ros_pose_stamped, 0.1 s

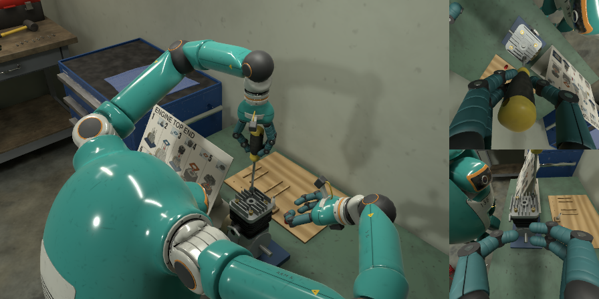R 319 -217 288, -7 83 -56, 100 7 -1, 16, tips 0 -17 129, 12 16 130, -12 16 131. L 340 -50 373, 1 0 -100, -61 79 -1, 17, tips 0 16 144, 12 -18 146, -12 -18 146. Base. Camera -285 -659 1017, 52 61 -60, 76 -65 0
right_pose: {position: {x: 0.3193, y: -0.2169, z: 0.2877}, orientation: {x: -0.603, y: -0.645, z: -0.316, w: 0.348}}
right_gripper: {position: 0.0155}
right_thumb: {thumb_x: 0.0000, thumb_y: -0.0169, thumb_z: 0.1292}
right_index: {index_x: 0.0115, index_y: 0.0155, index_z: 0.1303}
right_middle: {middle_x: -0.0115, middle_y: 0.0159, middle_z: 0.1305}
left_pose: {position: {x: 0.3401, y: -0.0504, z: 0.3729}, orientation: {x: -0.321, y: 0.947, z: -0.001, w: 0.006}}
left_gripper: {position: 0.0170}
left_thumb: {thumb_x: 0.0000, thumb_y: 0.0160, thumb_z: 0.1445}
left_index: {index_x: 0.0115, index_y: -0.0184, index_z: 0.1461}
left_middle: {middle_x: -0.0115, middle_y: -0.0178, middle_z: 0.1458}
base: {forward: 0.0000, left: 0.0000, turn_left: 0.000}

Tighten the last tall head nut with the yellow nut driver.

right_pose: {position: {x: 0.3194, y: -0.2168, z: 0.2876}, orientation: {x: -0.603, y: -0.644, z: -0.316, w: 0.348}}
right_gripper: {position: 0.0157}
right_thumb: {thumb_x: 0.0000, thumb_y: -0.0177, thumb_z: 0.1293}
right_index: {index_x: 0.0115, index_y: 0.0159, index_z: 0.1302}
right_middle: {middle_x: -0.0115, middle_y: 0.0160, middle_z: 0.1305}
left_pose: {position: {x: 0.3414, y: -0.0498, z: 0.3719}, orientation: {x: -0.095, y: 0.995, z: 0.003, w: 0.006}}
left_gripper: {position: 0.0020}
left_thumb: {thumb_x: 0.0000, thumb_y: -0.0023, thumb_z: 0.1359}
left_index: {index_x: 0.0115, index_y: -0.0026, index_z: 0.1402}
left_middle: {middle_x: -0.0115, middle_y: -0.0030, middle_z: 0.1400}
